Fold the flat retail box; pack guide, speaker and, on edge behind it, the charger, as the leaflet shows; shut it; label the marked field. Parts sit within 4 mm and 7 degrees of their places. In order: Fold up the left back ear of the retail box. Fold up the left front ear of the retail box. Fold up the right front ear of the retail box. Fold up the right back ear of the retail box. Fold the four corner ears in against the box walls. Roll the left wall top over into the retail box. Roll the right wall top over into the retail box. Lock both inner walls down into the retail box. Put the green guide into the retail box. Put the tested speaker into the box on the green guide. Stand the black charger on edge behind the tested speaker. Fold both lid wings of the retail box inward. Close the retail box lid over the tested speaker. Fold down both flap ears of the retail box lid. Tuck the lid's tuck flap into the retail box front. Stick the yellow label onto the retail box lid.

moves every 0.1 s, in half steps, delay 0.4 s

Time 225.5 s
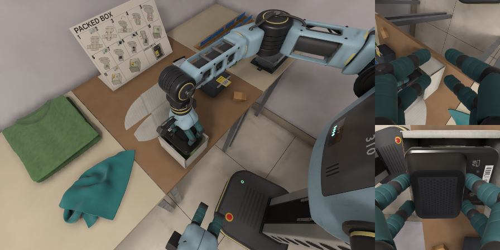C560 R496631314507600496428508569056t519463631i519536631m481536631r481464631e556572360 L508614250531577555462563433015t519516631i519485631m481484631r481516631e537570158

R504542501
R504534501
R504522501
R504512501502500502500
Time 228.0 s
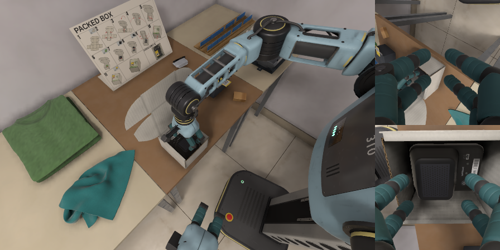C560 R495638315501600501428500570063t519460631i519539631m481539631r481461631e556574360 L508614250531577556462564433015t519516631i519485631m481484631r481516631e537570158

R512462503502516500500t500483500i500518500m500518500r500482500
R521430507500532502500t500480501i500523500m500523500r500477500
R540426523500542502500t500485500r500482500
R557444546500546500500t500491500
R577472569500546498500
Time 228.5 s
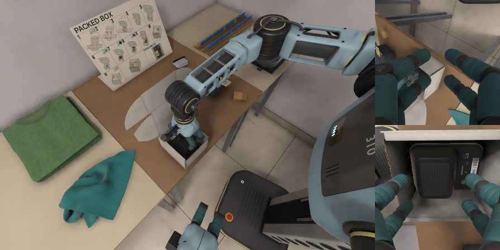C560 R496637315501600501429500570068t519457631i519542631m481542631r481458631e556573361 L508614250531577555462563433015t519516631i519485631m481484631r481516631e537570158

R586488583500546498500
R593500589500546500500
R596502591500548500500
R596504591498548498500
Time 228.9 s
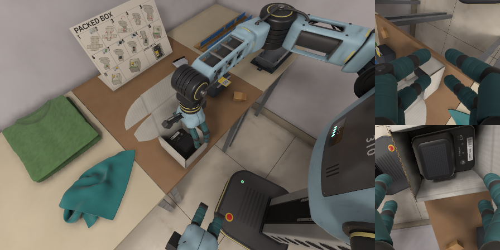C560 R503626320500600501448499586108t519438631i519562631m481563631r481437631e563568371 L508614250531577556462564433015t519516631i519485631m481484631r481516631e537570158

R594504591498548498500
R590504592500546498500
R587504595500546498500
R578504600500546498500
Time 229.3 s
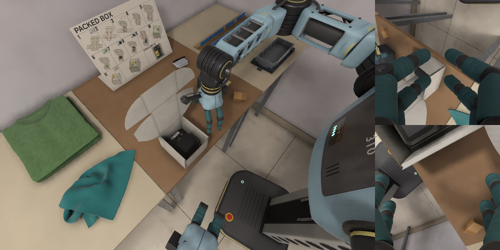C560 R518625335499600501475499597110t519437631i519563631m481564631r481437631e580568385 L508614250531577556462564433015t519516631i519485631m481484631r481516631e537570158

R570504606500548498500
R559502610500548498500
R550502614500548498500
R539502617500546498500
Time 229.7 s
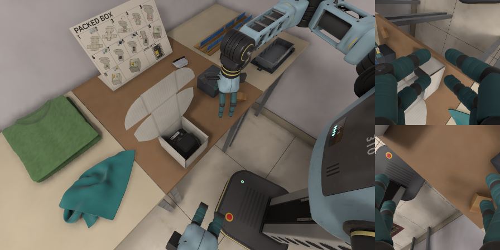C560 R534626351499600501503499600110t519437631i519563631m481564631r481437631e601569393 L508614250531577556462564433015t519516631i519485631m481484631r481516631e537570158

R530500624500546498500
R523500626500546500500
R520500628502546500500
R520500628502546500500e521494499
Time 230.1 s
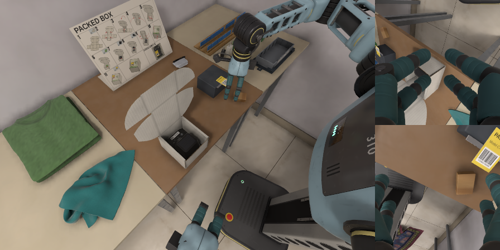C560 R544626371500600500531500595110t519437631i519563631m481564631r481437631e618569395 L508614250531577556462564433015t519516631i519485631m481484631r481516631e537570158

R520500628502546500500e508494500
R518500629502548500500e502496500
R518500629502548500500e489500502
R518498629502546500500e479500503
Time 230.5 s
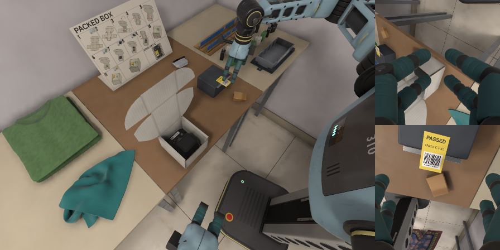C560 R547626390500600499554500584110t519437631i519563631m481564631r481437631e624569394 L508614250531577555462563433015t519516631i519485631m481484631r481516631e537570158

R518498629502546498500e470498504
R518498629504546499500
R518498621504544499500
R512498583504530501500
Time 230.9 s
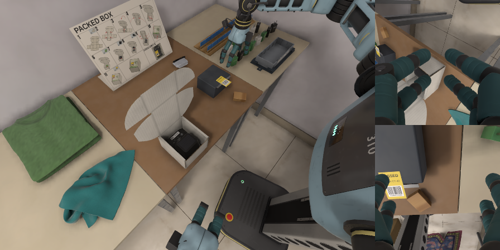C560 R551627416500600499578501563110t519437631i519563631m481564631r481437631e624568395 L508614250531577555462563433015t519516631i519485631m481484631r481516631e537570158

R507500541
hold
R502498500
hold
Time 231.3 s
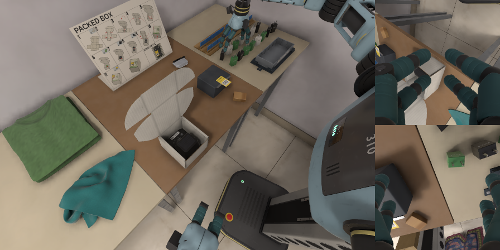C560 R554627438500600499592500540110t519437631i519563631m481564631r481437631e616568395 L508614250531577555462563433015t519516631i519485631m481484631r481516631e537570158

hold
hold
R500498498
R498498498
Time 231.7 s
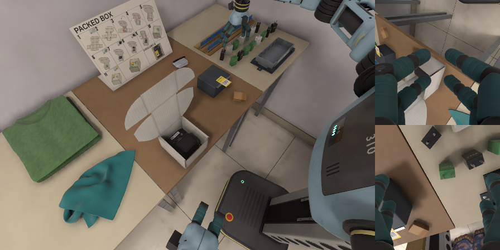C560 R554627441500600500593500536110t519437631i519563631m481564631r481437631e616569395 L509614250531577555462563433015t519516631i519485631m481484631r481516631e537570158

hold
hold
hold
B501500501
B508497508
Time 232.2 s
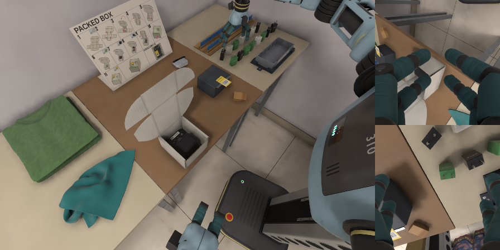C560 R554627441500600500593500536110t519437631i519563631m481564631r481437631e615569395 L509614250531577555462563433015t519516631i519485631m481484631r481516631e537570158

B520492522
B533487537
B544483548
B550481554
B550481554
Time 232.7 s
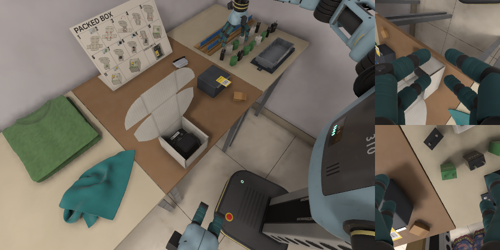C560 R550626441500600501593500538110t519437631i519563631m481564631r481437631e609569398 L508614250530577556463563432015t519516631i519485631m481484631r481516631e537570159

B545483549
B536487540
B523491526
B509496511
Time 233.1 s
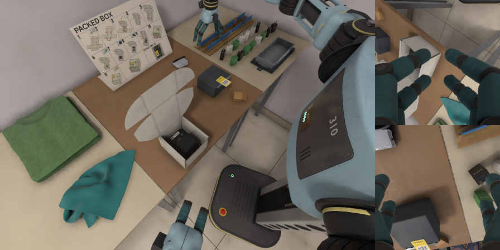C560 R511627448500600500586500551110t519437631i519563631m481564631r481437631e575569414 L497614253522577559474563427015t519516631i519485631m481484631r481516631e540570166

hold
hold
hold
hold
